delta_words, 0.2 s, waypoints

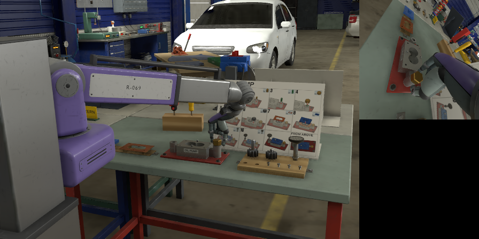R 131 490 1453, 1 100 0, -66 1 75, 22, tips 15 19 122, 15 76 123, 6 36 87, -8 31 78, -18 32 70. Base. Camera 563, -1 27 96, 100 3 0

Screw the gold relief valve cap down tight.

R away 1 ccw 31 close 1t500500500i500500500m500500500r500500500l500500500 B500500500
